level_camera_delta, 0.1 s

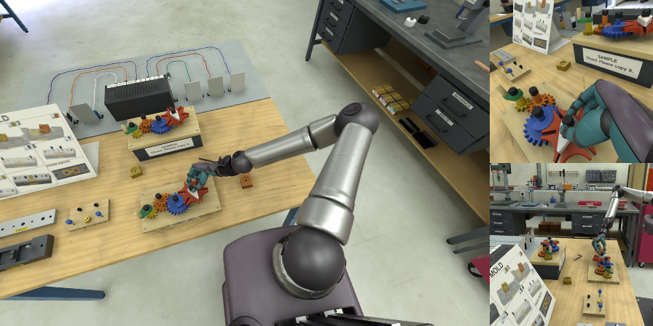R -199 746 368, -52 71 -48, -67 0 74, 8, tips 15 31 125, 15 62 126, 6 45 63, -10 42 56, -22 41 51. Base. Camera 837, 0 85 53, 100 0 0

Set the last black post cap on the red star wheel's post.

R500495500500500500505t500496500i499505500m500500500r500500500l501499500 B500500500
